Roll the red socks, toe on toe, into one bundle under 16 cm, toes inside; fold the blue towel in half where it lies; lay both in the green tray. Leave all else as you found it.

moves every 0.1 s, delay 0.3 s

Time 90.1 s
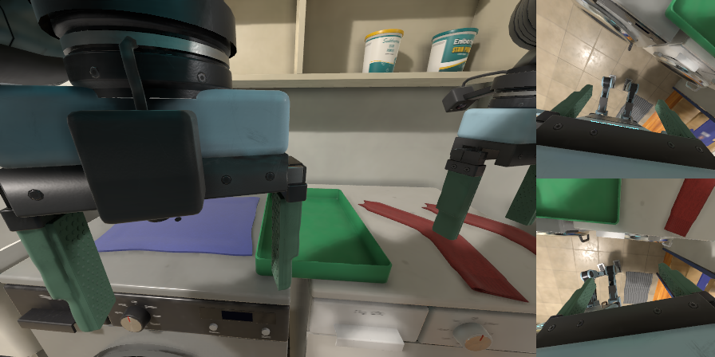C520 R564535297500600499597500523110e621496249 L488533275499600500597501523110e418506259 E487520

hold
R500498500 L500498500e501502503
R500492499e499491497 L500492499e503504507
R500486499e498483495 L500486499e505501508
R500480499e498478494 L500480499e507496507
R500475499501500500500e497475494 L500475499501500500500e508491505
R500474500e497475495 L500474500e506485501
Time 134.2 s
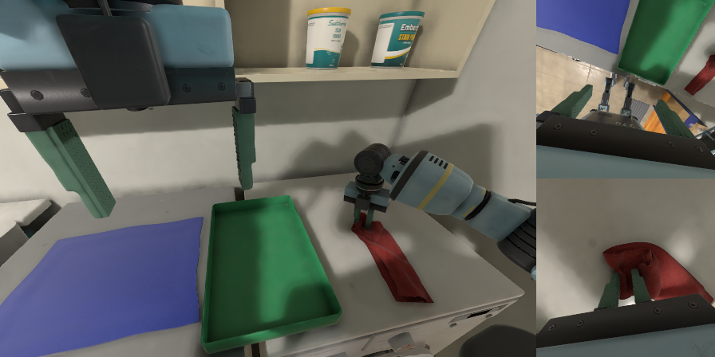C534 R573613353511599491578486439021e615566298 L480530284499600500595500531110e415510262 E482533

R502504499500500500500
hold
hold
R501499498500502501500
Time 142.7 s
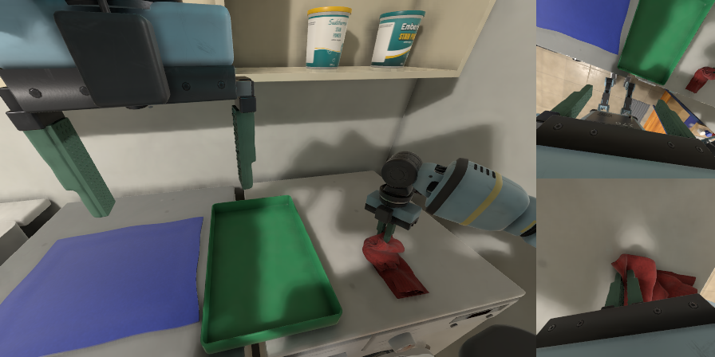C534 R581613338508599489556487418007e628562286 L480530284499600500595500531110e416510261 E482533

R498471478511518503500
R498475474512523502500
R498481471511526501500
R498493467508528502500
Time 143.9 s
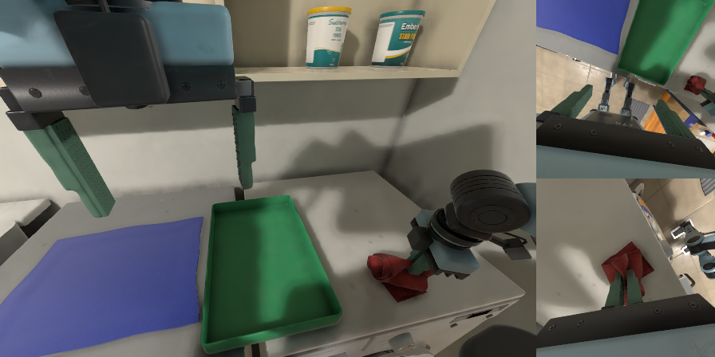C534 R579602310500599512481511403007e644543259 L480530284499600500595500531110e415510261 E482533

hold
hold
R500499500
hold
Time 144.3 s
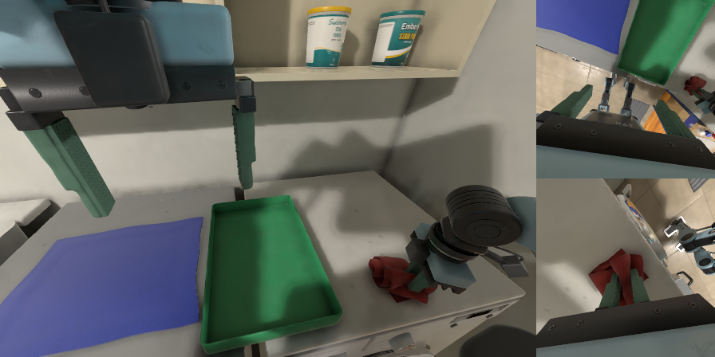C534 R579608305498600506473505404026e644543259 L480530284499600500595500531110e415510261 E482533

hold
hold
hold
R500496500
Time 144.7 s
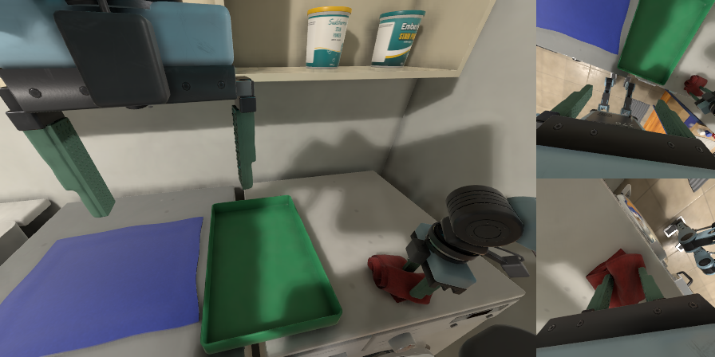C534 R579608305498600506473505404045e644543259 L480530284499600500595500531110e415510261 E482533

R500490500
R500482500
R499476501
R495473504501496500500
R489473508501492499500
R480476514502487498500
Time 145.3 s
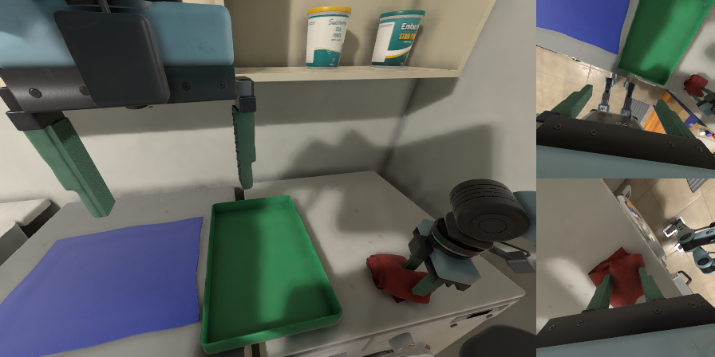C534 R579605305498600506474505404045e644542258 L480530284499600500595500531110e415510261 E482533

R472479520504482498500
R467480524505478498500e475525548
R466480525505478497500e471521548
R466481524505478497500e469515544
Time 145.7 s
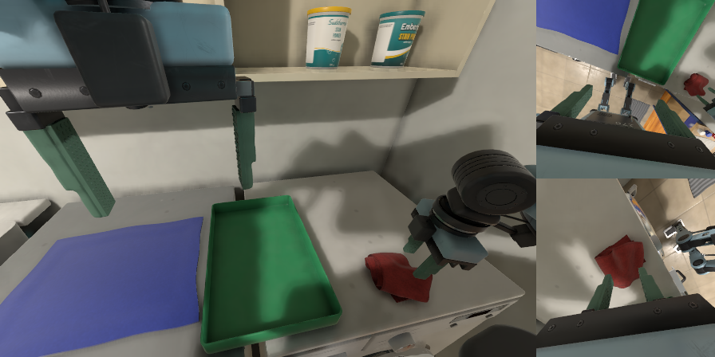C534 R574593309498600508484507402045e641547266 L480530284499600500595501531110e415510262 E482533

R469484521505480497500e471507536
R477487517504485498500e479497524
R485491511502490499500
R493495505501495500500
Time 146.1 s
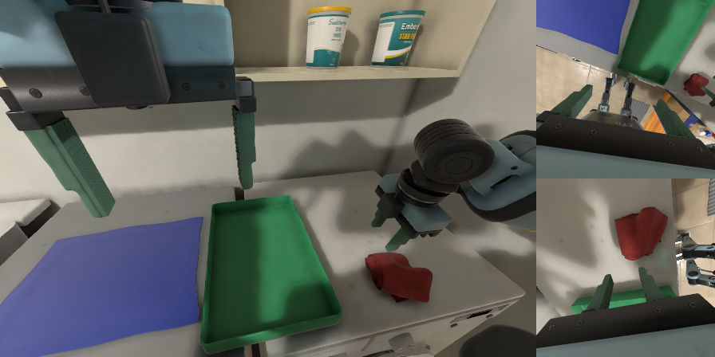C534 R560584319498599514517514403045e629556285 L480530284499600500595501531110e416510261 E482533

hold
hold
hold
B500501500
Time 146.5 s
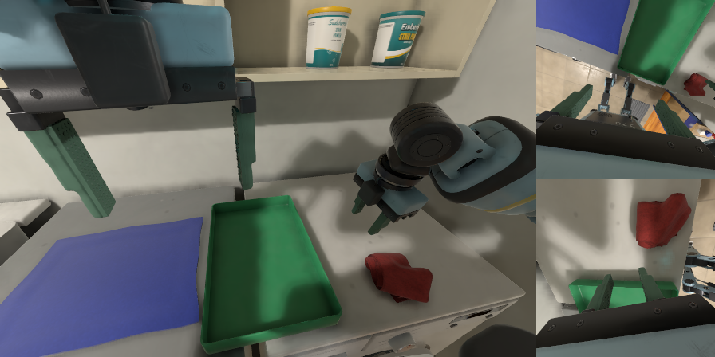C534 R553580324497598517533517407045e623555293 L480530284499600500595501531110e415510261 E482533

B501505500
B501510500
R498500500 B502515500
B503520499
B504525499
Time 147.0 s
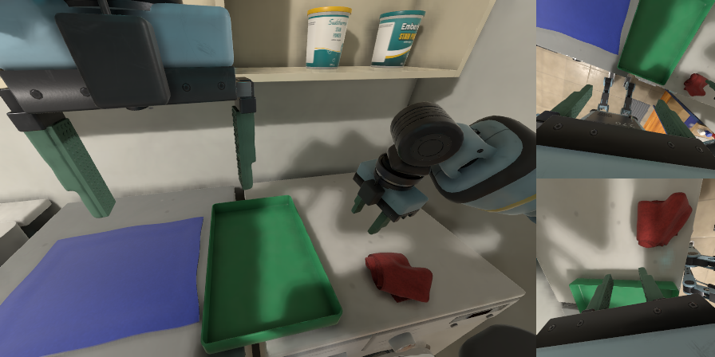C534 R553580324497598518533518407045e622555293 L480530284499600500595501531110e415510261 E482533

B504529499
B505532500
B505534500
B506536499
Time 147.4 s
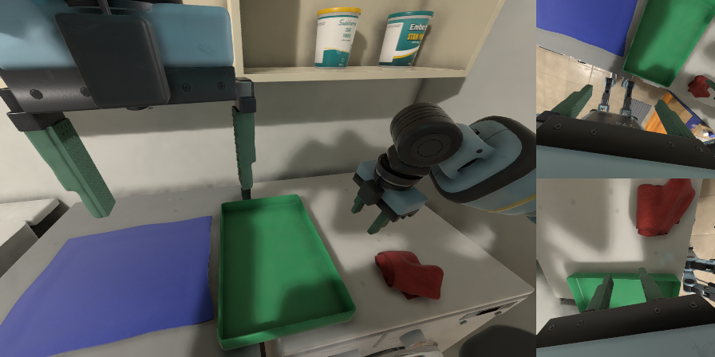C534 R553580324497598518533518407045e622555293 L480530284499600500595501531110e415510261 E482533

B506537499
B506537499
B505536499
B505535499
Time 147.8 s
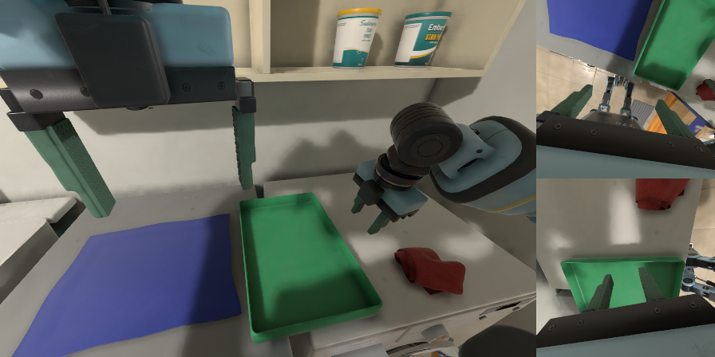C534 R553580324497598518533518407045e623555293 L480530284499600500595501531110e415510261 E482533

B505533500
B505530500
B504527499
B503523499
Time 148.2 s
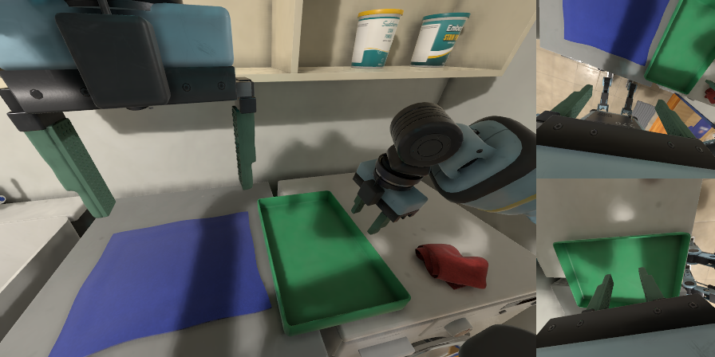C534 R553580324497598518533518407045e621555293 L480530284499600500595500531110e414510261 E482533

B502518500
B502512500
B501507500
hold
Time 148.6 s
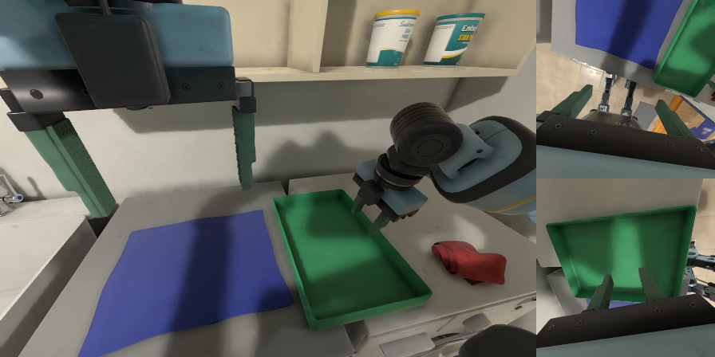C534 R553580324497598518533518407045e623555293 L480530284500600500595500531110e416510261 E482533

hold
R492501502501496499503e494498506 L500505500501500500492
R481501505502491498507e486494513 L497512502502500500484e492499496
R465502509503485496500e474491523 L493521503502501501500e486496491
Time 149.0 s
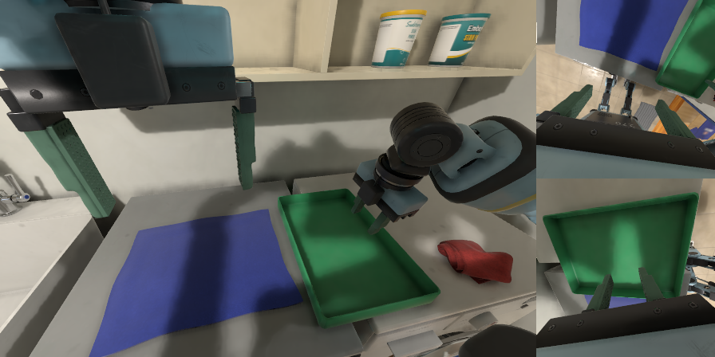C534 R553580324497598518533518407045e623555293 L480530284500600500595500531110e416510261 E482533

R454503513504480494503e464488529 L492528504503501501493e483496489
R447504515505476493500e457485530 L492533504504501501500e484504494
R444503516506474493504e452488528 L491535505505502501492e484512498
R442503516506474493500e450493525 L491535505505502501500
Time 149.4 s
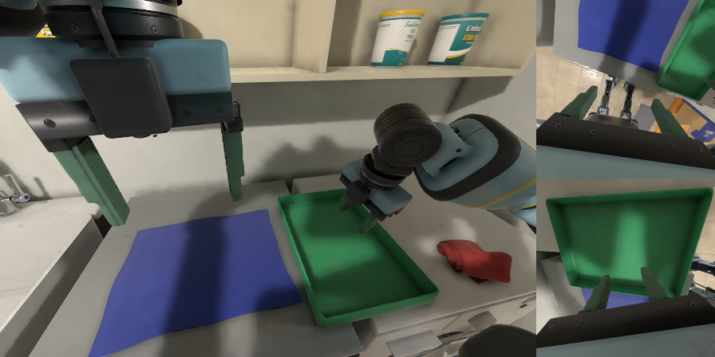C534 R545581326498598520545519413052e616553298 L479535285499600502595501531094e412509260 E482533

R442504515506474493503 L491535505505501501492
R442504515506474494500 L491535505505501501500
R442504516506474494503 L491535505504501501494
R442504516506474493500 L492534504504502501500
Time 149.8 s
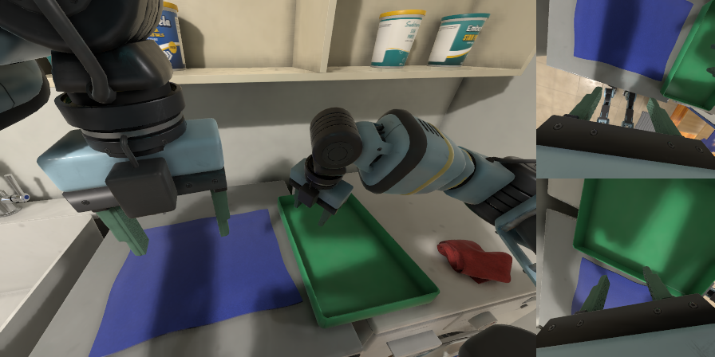C534 R521582333500596527575518437059e596548311 L475550287497600509596500528079e406513258 E482533

R442504516506475494500e450494505 L491535504505502501500
R443505515505477494500e450494502 L491534504505501501500
R444507515505479495500e451497499 L492533505504501501500e492515500
R445510514504482496500 L492533505503501501500e492514499
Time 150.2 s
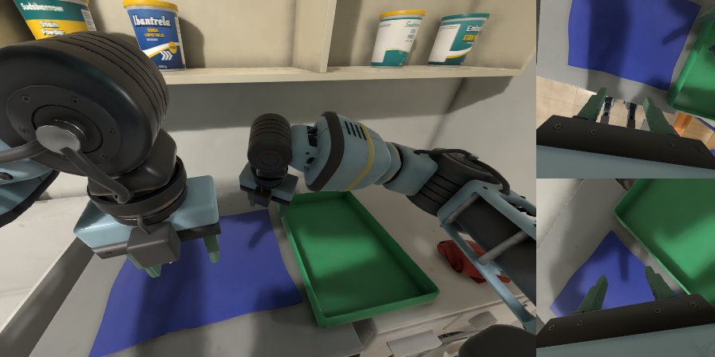C534 R496584340498594534595513472065e573548316 L472565289496599516597500526065e400521259 E482533

R448511515503485497500 L492531505503501501500
R450513514503486497500 L492531504
R454511513503488498500 L493527503502500500500
R465509509502491498500 L495521502502500500500
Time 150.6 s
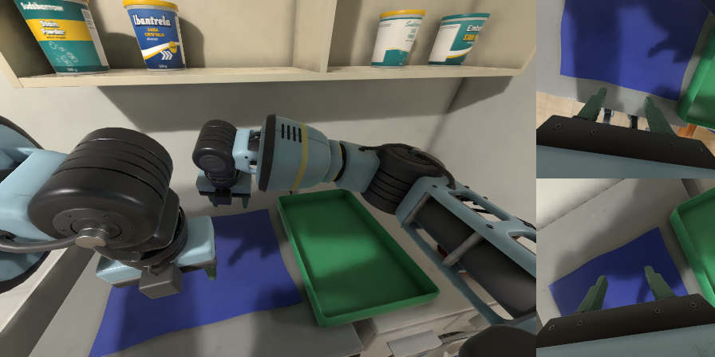C534 R475586345495592539600506500065e552546316 L468577291495598521597500524065e396528259 E482533

R477506506502494499500 L497514502
R489503504501497500500 L499507501
hold
hold
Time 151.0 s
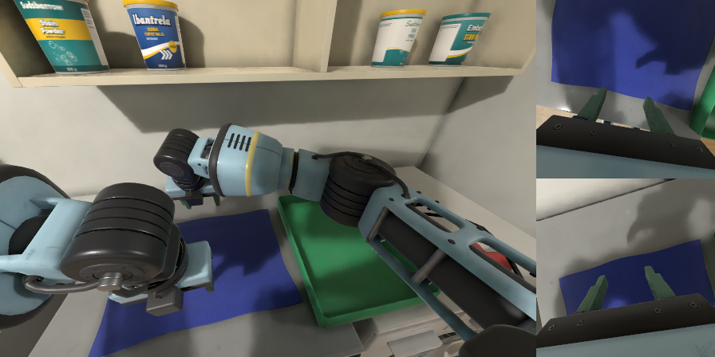C534 R455591350492591540598501519065e534547311 L465590292494597524597500524065e394534258 E482533

hold
R501508500 L501508501
R502523500 L502522504
R504535501 L504533506
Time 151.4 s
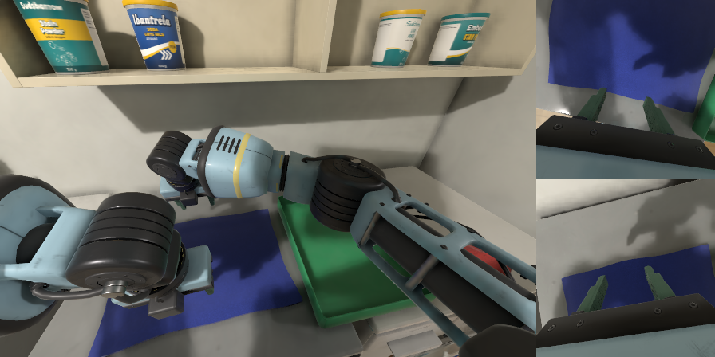C534 R451592352491591541597500523065e531548310 L465592292494597525597500524065e393536258 E482533

R504537502 L504535507
R504533502 L504533505
R504529501 L504528504
R503523500 L503522503
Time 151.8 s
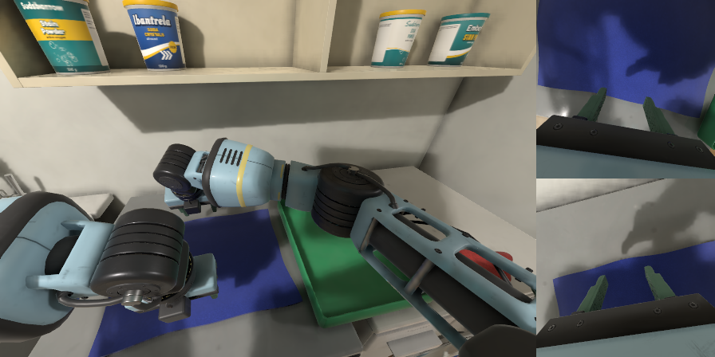C534 R452601352491591541597500523065e532553310 L466600294494597525597500524065e394540260 E482533

R501516500 L502515502
R500510501 L501510501
L500507500
R501507500 L500506500500500500500
